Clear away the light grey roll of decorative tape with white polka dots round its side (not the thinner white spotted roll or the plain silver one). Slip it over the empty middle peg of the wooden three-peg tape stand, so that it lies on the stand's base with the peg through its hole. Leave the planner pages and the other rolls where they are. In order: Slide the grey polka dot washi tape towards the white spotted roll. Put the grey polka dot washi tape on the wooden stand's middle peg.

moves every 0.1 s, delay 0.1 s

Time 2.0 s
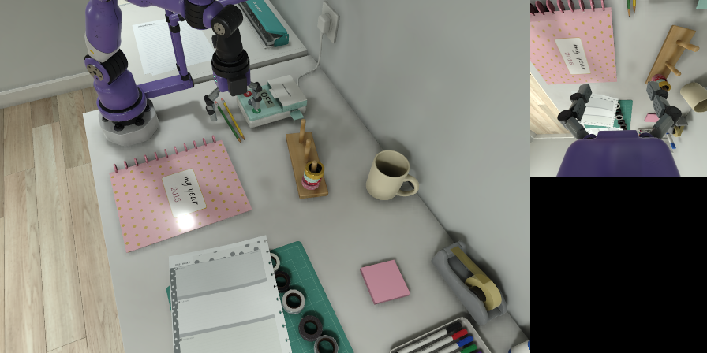C554 R483641395500600500592500538082

hold
R501501497499503499500
R503503492499509497460
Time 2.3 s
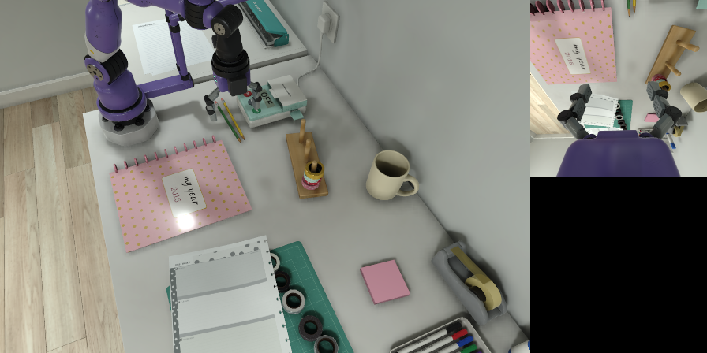C554 R483641395500600500593500538082

R505506484498516494460
R508509476497524492460
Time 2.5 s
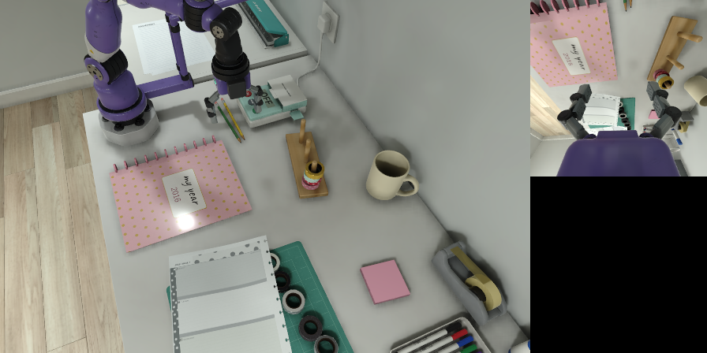C554 R484642392503600499596497529079

R509511472496528490460
R510511470496530489472
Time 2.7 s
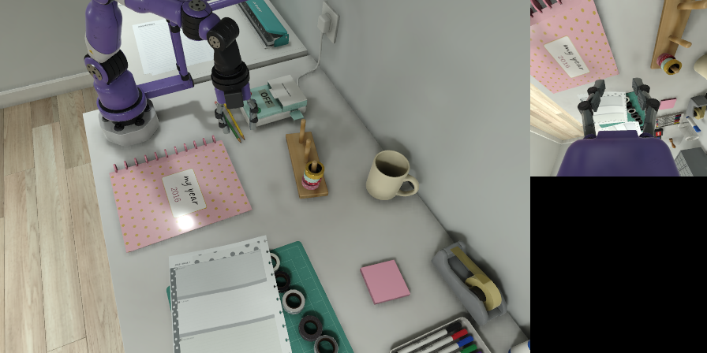C554 R485644388508600496599493515050

R510511470497530488500
R509512470498530487500
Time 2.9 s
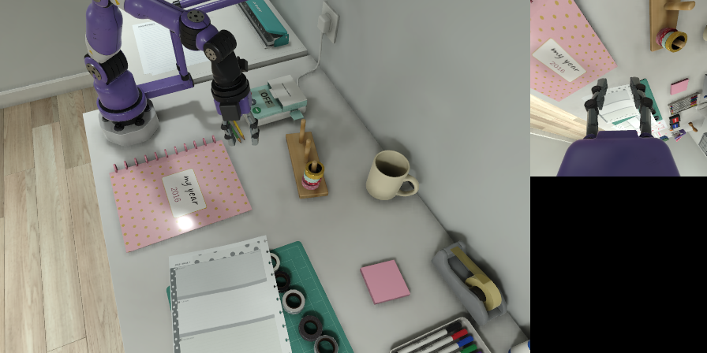C554 R487646382514599491599485493038

R509513470498530486500
R510513470499529485500
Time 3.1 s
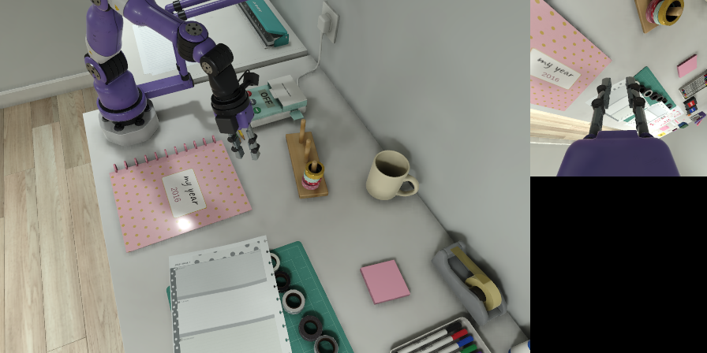C554 R490650373523596484590473466023

R510514470501529484500
R510514469502529484500
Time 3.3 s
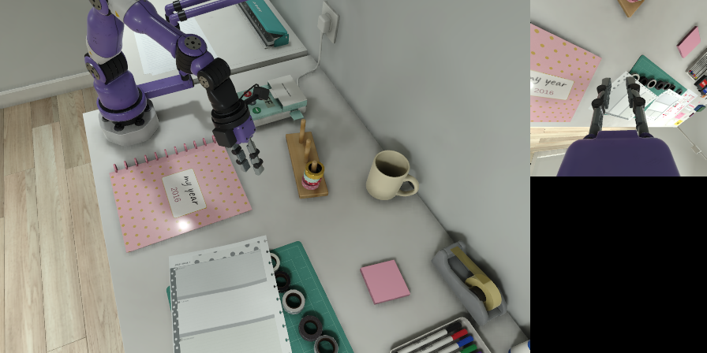C554 R492653367529593479577464447023

R509514469502528483500
R509515470503527482500
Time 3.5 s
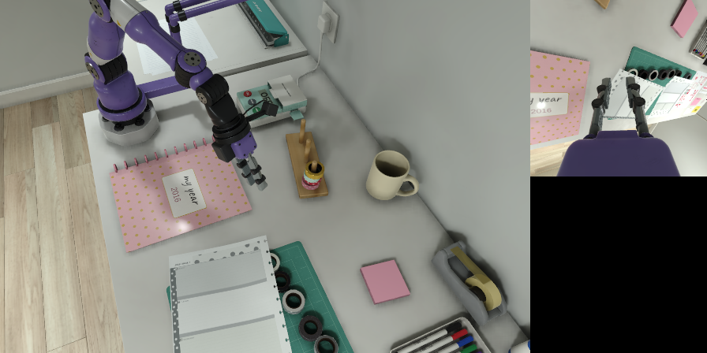C554 R495656360535590474559457431023

R510516470504527481500
R510516469505527480500
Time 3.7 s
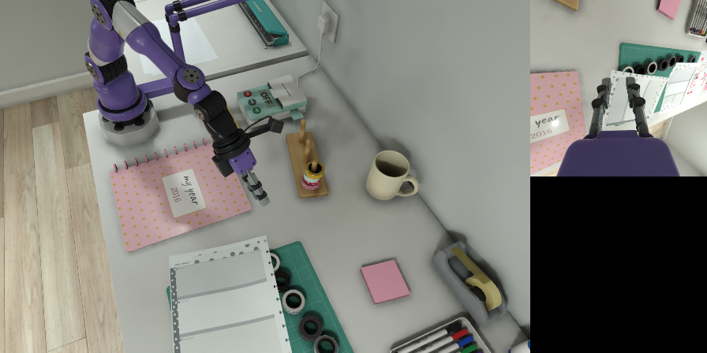C554 R497659353541585469537453420023

R509516469506525480500
R510516470507524479500
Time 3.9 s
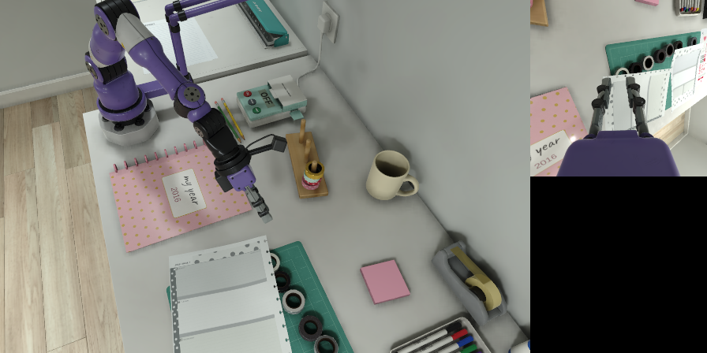C554 R499663346547580463513453413023

R510517470507524478500
R509518469508524477500
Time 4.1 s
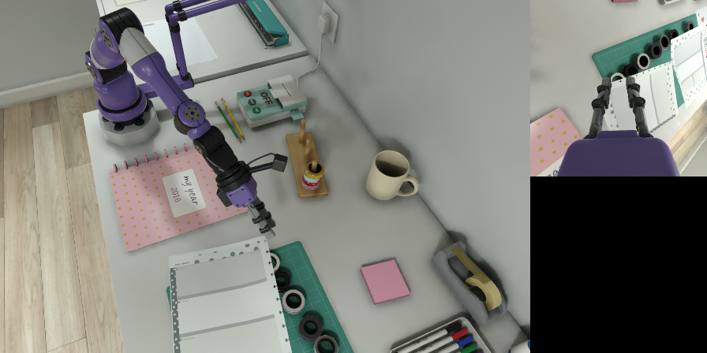C554 R501666341551576460495456410023

R509518470509522477500
R509518471509520477500
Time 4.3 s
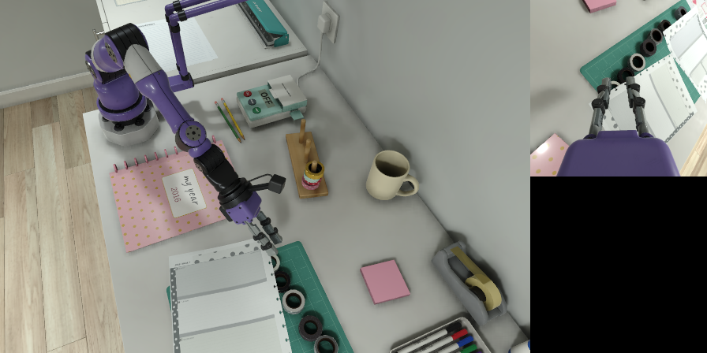C554 R503670335556570455472465411023

R507515476508516480500
R504511483506511485500
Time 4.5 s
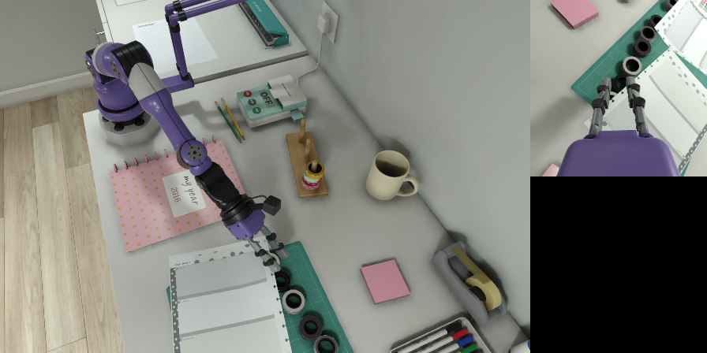C554 R505675327561562451450481415023

R503506490503507492500
R501502496501503497500
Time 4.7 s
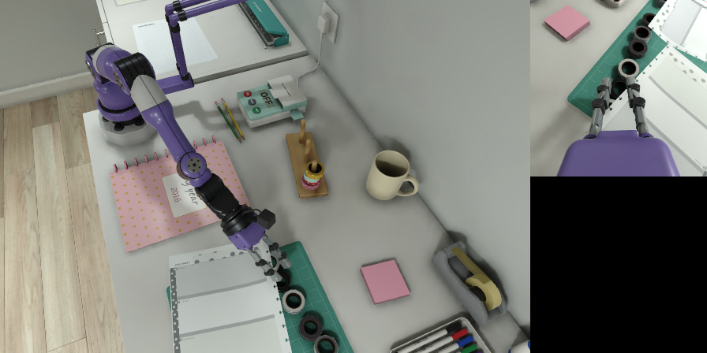C554 R506677324563558449443490418023

hold
hold
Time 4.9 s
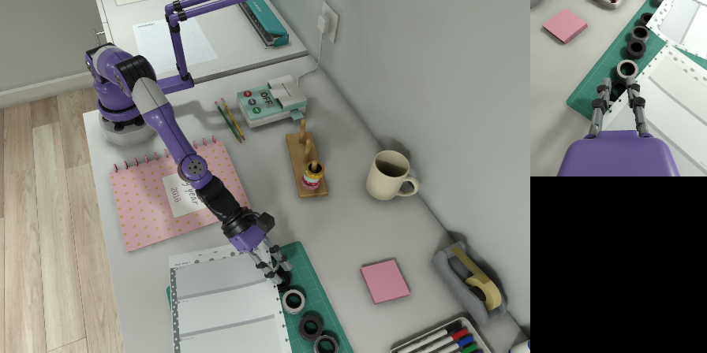C554 R506677323563558448442491419023

R501500499
R504502497
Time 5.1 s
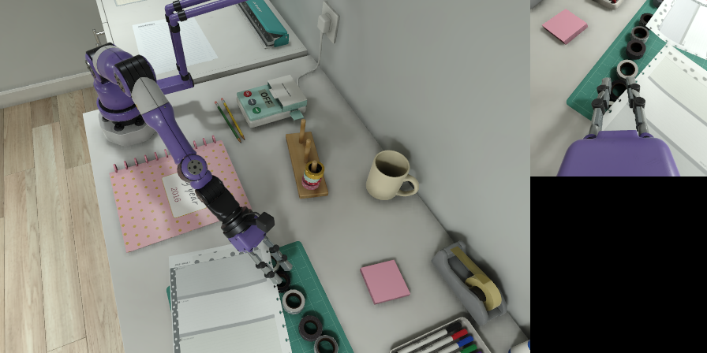C554 R506677323563558448442491419023

R508504494
R513507490501500501500
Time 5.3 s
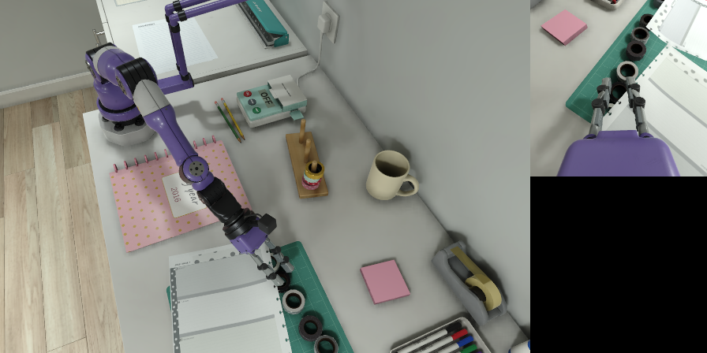C554 R507678322563558448442491419023

R517509487502500502500
R515511489
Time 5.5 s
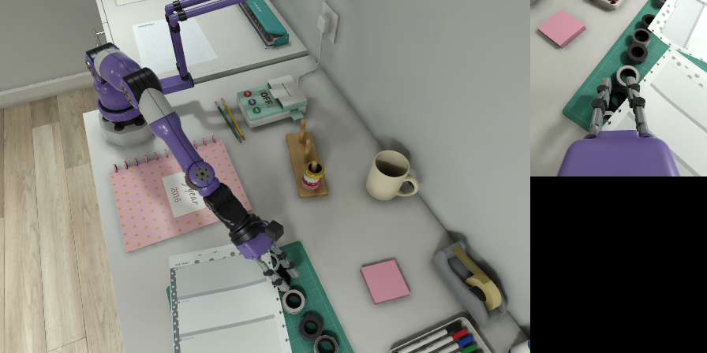C554 R511679319562559449442491419023

R511512493501499500500
R506510496
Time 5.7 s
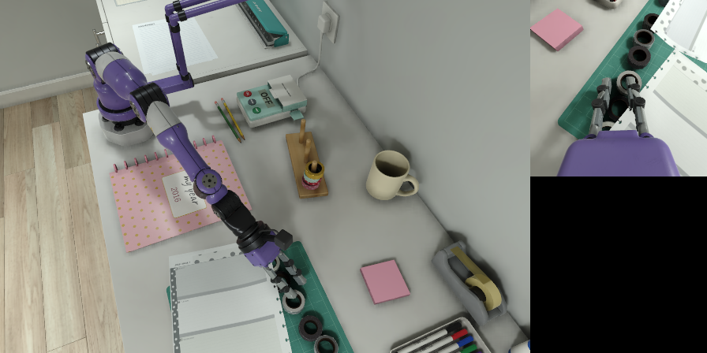C554 R514682317562560450442491419023

R503508498
R504505501
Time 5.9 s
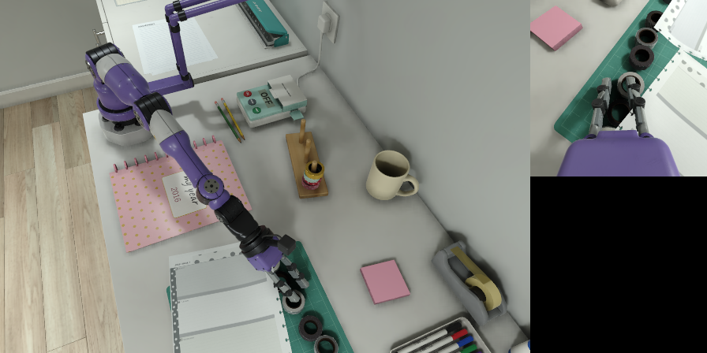C554 R515684317562560450443492418023

R506501504500499500500
R509500507500498500500
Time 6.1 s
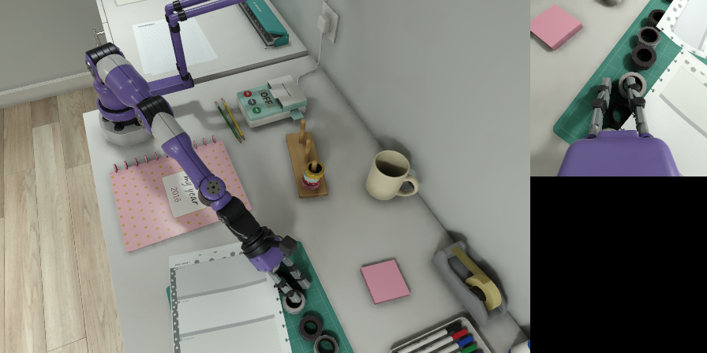C554 R516685317563560450443492418023

R512500510500497501500
R511500514502495502500
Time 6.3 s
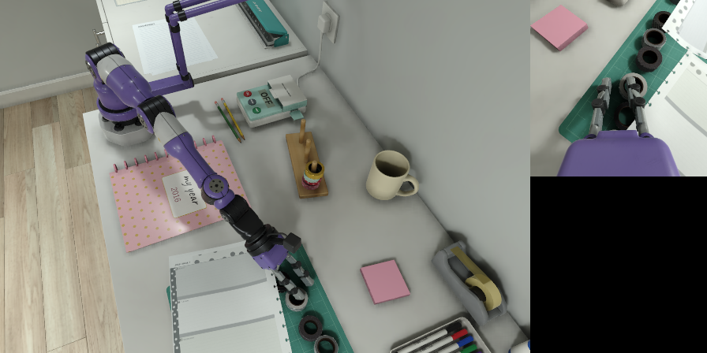C554 R518685319563560452444492417023

R509500517504494503500
R505500520506493505500
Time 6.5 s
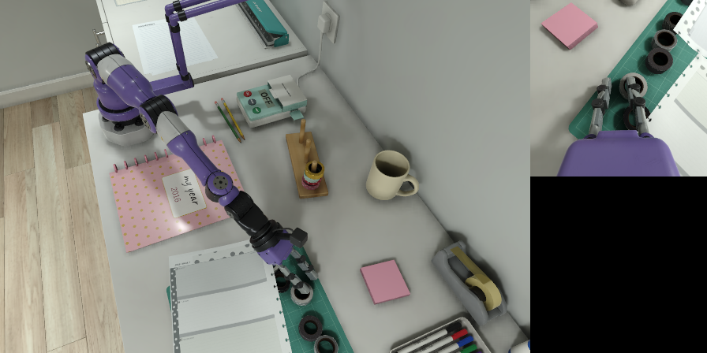C554 R520685321564562454447492415023

R501499522506492505500
R498499522505493504500
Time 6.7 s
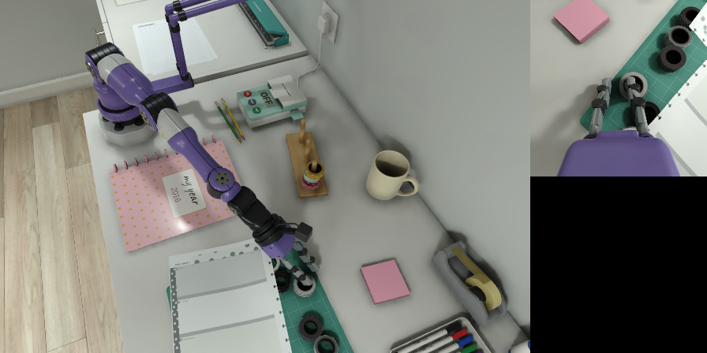C554 R521685326564566460452494413023

R495500521505494503500
R493500520504494502500
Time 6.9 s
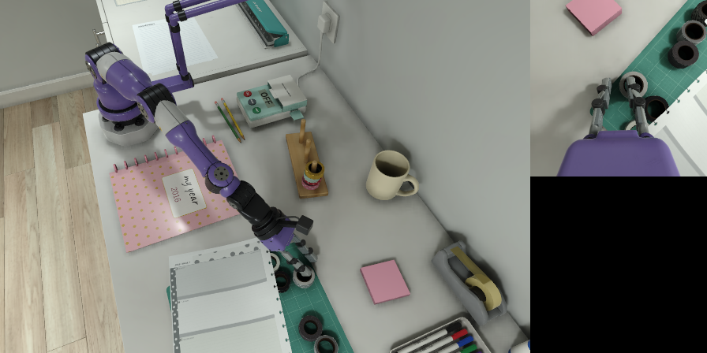C554 R521684332564570467458496409023

R491500519502495501500
R491499519502496500500
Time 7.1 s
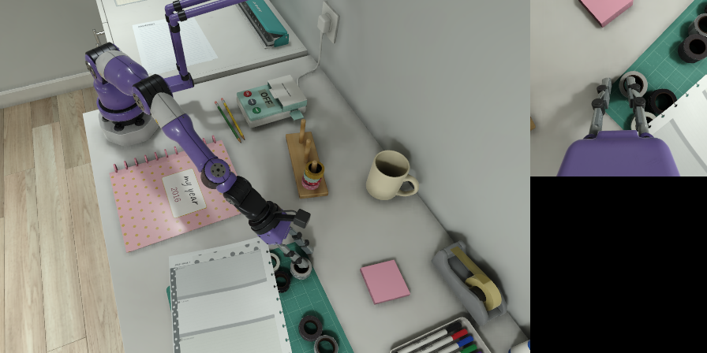C554 R519684336564571472462498408023

R491499518502496500500
R493500514501497500500
